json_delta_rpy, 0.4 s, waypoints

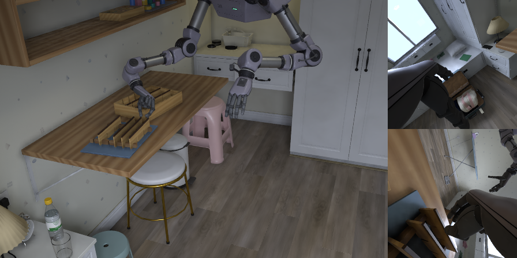R 532 -66 983, 45 40 -79, -71 70 -5, 16, tips 15 32 125, 22 62 126, 5 62 125, -11 40 66, -27 37 59. L 307 368 1100, 7 -2 -100, -86 -51 -5, 96, tips 15 12 123, 26 -105 124, 5 -106 125, -16 -106 122, -40 -102 103. Base. Camera 1187 1591 1757, -44 -78 -44, -86 51 -4

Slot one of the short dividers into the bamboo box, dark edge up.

{"right": {"position": {"x": 2.8, "y": 6.5, "z": -9.4}, "rotation": {"roll": -0.5, "pitch": -0.3, "yaw": 0.1}, "thumb": {"thumb_x": -0.1, "thumb_y": 0.1, "thumb_z": 0.0}, "index": {"index_x": -0.5, "index_y": 0.1, "index_z": 0.0}, "middle": {"middle_x": 0.0, "middle_y": 0.3, "middle_z": 0.1}, "ring": {"ring_x": -0.1, "ring_y": 0.1, "ring_z": -0.5}, "little": {"little_x": 0.1, "little_y": 0.2, "little_z": -0.4}}, "left": {"position": {"x": -0.5, "y": -0.2, "z": -0.1}, "rotation": {"roll": -0.1, "pitch": 0.1, "yaw": 0.0}}}
